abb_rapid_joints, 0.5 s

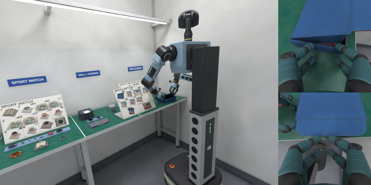R joints -9 12 -21 119 3 -89 108, 394 -151 125, 31 4 -95, 12 -99 0, 14, tips 19 -15 131, 19 15 131, -19 15 131, -19 -15 131. L joints 33 17 -67 65 73 -35 41, 477 -44 47, 20 -66 -73, -96 -29 0, 44, tips 19 30 131, 19 -30 131, -19 -30 131, -19 30 131. Torso joints 862. Base. Camera -707 881 506, 86 -46 -23, -48 -87 -8
T_ROB_R: MoveAbsJ [-9.3,12.2,-21.1,119.0,2.5,-88.6,107.5], vmax, fine, tool0;
T_ROB_R: g_MoveTo 14.2;
T_ROB_R: Set_thumb [18.9,-15.2,130.6];
T_ROB_R: Set_index [18.6,15.2,130.5];
T_ROB_R: Set_middle [-18.6,15.1,131.1];
T_ROB_R: Set_ring [-18.6,-15.0,130.5];
T_ROB_L: MoveAbsJ [33.1,16.7,-66.5,65.4,72.5,-34.6,41.2], vmax, fine, tool0;
T_ROB_L: g_MoveTo 43.7;
T_ROB_L: Set_thumb [18.6,30.0,131.1];
T_ROB_L: Set_index [18.6,-29.8,131.4];
T_ROB_L: Set_middle [-18.6,-30.2,131.0];
T_ROB_L: Set_ring [-18.6,30.2,131.2];
Set_torso [862.0];
Set_base [0.0,0.0,0.0];

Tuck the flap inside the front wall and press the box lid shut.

T_ROB_R: MoveAbsJ [0.5,7.6,-21.0,107.1,7.2,-104.3,106.0], vmax, fine, tool0;
T_ROB_R: g_MoveTo 13.3;
T_ROB_R: Set_thumb [18.9,-14.6,131.0];
T_ROB_R: Set_index [18.6,15.0,130.9];
T_ROB_R: Set_middle [-18.6,15.3,130.9];
T_ROB_R: Set_ring [-18.6,-14.8,130.9];
T_ROB_L: MoveAbsJ [33.1,16.4,-66.8,64.9,72.3,-34.8,41.3], vmax, fine, tool0;
T_ROB_L: g_MoveTo 45.3;
T_ROB_L: Set_thumb [18.5,30.8,131.1];
T_ROB_L: Set_index [18.6,-30.9,131.9];
T_ROB_L: Set_middle [-18.6,-29.3,131.7];
T_ROB_L: Set_ring [-18.6,30.5,130.8];
Set_base [0.0,-0.1,0.0];
